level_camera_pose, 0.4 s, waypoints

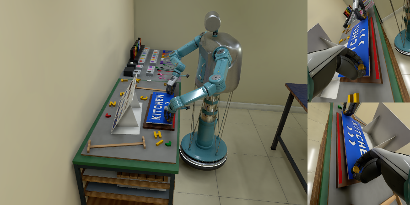R 162 925 1749, -2 100 -1, -71 -2 -70, 17, tips 12 30 124, 24 63 125, 6 61 124. L 123 922 1358, -2 100 3, 40 4 -91, 18, tips 16 -30 124, 24 -64 125, 6 -64 125. Base. Camera 1820, 1 50 86, 100 -2 0
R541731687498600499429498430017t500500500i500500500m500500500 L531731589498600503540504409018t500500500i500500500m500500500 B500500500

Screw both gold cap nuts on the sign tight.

R540731686497600500400497507002t510527490i498487496m500492497 L531731590500600504489504401003t501475490i498512496m500513495
